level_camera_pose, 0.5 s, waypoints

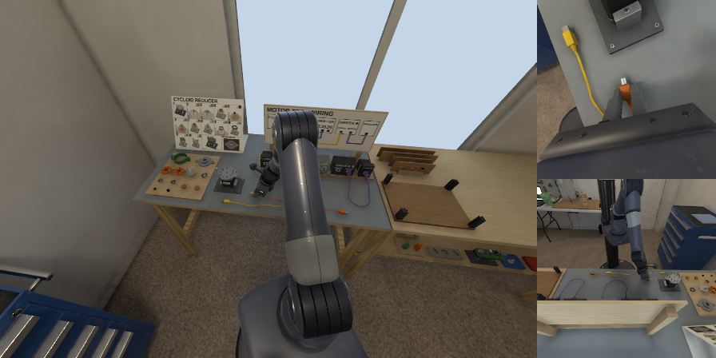R -61 745 585, -42 90 11, 24 -1 97, 18. Base. Camera 762, 0 74 67, 100 0 0
R485686396458590511524499597018 B500500500

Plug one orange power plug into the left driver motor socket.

R485682396458590513530499596000
